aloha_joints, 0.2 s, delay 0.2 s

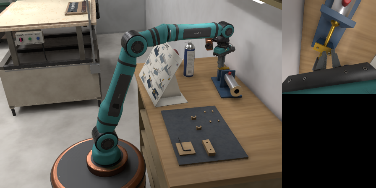R joints -10 16 78 0 85 -109, 811 136 115, 0 0 -100, -87 -49 0, 16. Base. Camera 94 -1432 863, 12 86 -49, 99 -15 -3
[-0.180, 0.279, 1.367, -0.002, 1.487, -1.900, 0.15, 0.000, 0.000, 0.000]

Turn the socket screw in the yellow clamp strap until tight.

[-0.180, 0.280, 1.366, -0.001, 1.490, -2.801, 0.00, 0.000, 0.000, 0.000]
